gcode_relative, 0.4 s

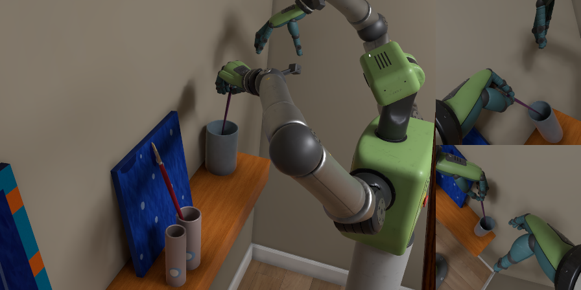R 421 -120 1432, 0 0 -100, 91 41 0, 96, tips 15 -12 123, 21 106 124, 4 106 125, -13 107 122, -28 104 102. L 479 52 1367, 43 -36 -82, -78 31 -54, 0, tips 16 -39 123, 21 -50 125, 3 -50 125, -12 -47 122, -28 -49 110. Camera -114 1236 2007, 40 -75 -53, -87 -49 3

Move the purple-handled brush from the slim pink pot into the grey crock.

T1 G91 G1 X0.0 Y-0.1 Z0.0
T2 G91 G1 X10.5 Y-5.0 Z-59.3 A-1.4 B-0.3 C-2.2 S0.3
